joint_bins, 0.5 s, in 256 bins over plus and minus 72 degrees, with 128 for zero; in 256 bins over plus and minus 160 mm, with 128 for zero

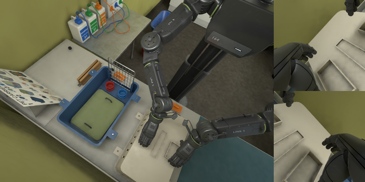R joints 58 25 -75 71 34 -52 49, 645 -103 204, 4 1 -100, 99 14 4, 81, tips 13 -19 98, 17 98 99, 3 99 100, -11 99 97, -23 96 79. L joints 74 17 -103 67 42 -45 69, 645 50 203, 4 -1 -100, -99 14 -4, 81, tips 13 20 98, 18 -98 99, 4 -99 100, -10 -99 97, -24 -96 80. Torso joints 925. Base. Camera 813 -179 903, -44 -13 -89, -51 85 12

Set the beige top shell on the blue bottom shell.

128 128 128 128 128 128 128 255 128 128 128 128 128 128 128 128 128 128 128 128 128 128 128 128 128 128 128 128 128 128 255 128 128 128 128 128 128 128 128 128 128 128 128 128 128 128 128 128 128 128
